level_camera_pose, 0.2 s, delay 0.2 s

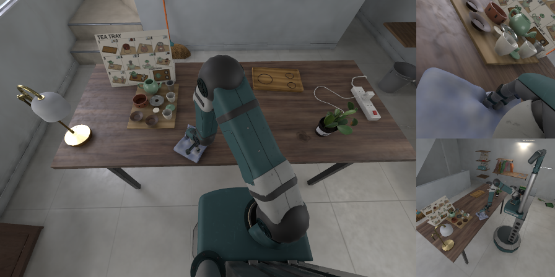R -79 824 451, 1 100 -2, -51 2 86, 95, tips 16 -8 122, 21 97 126, 5 106 125. Base. Head 0 60. Camera 848, 0 87 50, 100 0 0
R480706363501600498449502586095t500500500i500500500m500500500 B500500500 E500500

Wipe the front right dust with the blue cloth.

R453707359502600497434504575094t501501500i500496501m500502501
